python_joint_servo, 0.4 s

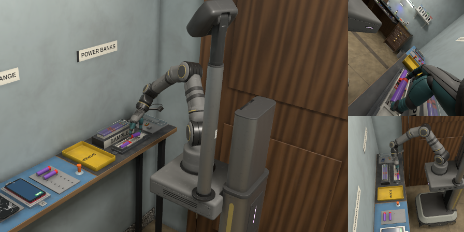R joints 44 36 25 98 29 70 -127, 438 -48 55, 0 14 -99, 1 99 14, 41, tips 12 3 105, 13 74 105, 6 38 53. Torso joints 547. Base. Camera -626 1266 953, 49 -76 -43, -83 -56 5
arm.servo_j([0.775, 0.629, 0.428, 1.704, 0.511, 1.222, -2.213])
arm.gripper.move(0.041)
arm.move_thumb(0.012, 0.003, 0.105)
arm.move_index(0.013, 0.074, 0.105)
arm.move_middle(0.006, 0.038, 0.053)
torso.move(0.547)
base.move(0.000, 0.000, 0.000)

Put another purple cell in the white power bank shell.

arm.servo_j([0.773, 0.627, 0.429, 1.708, 0.511, 1.215, -2.211])
arm.gripper.move(0.025)
arm.move_thumb(0.013, 0.023, 0.104)
arm.move_index(0.014, 0.055, 0.104)
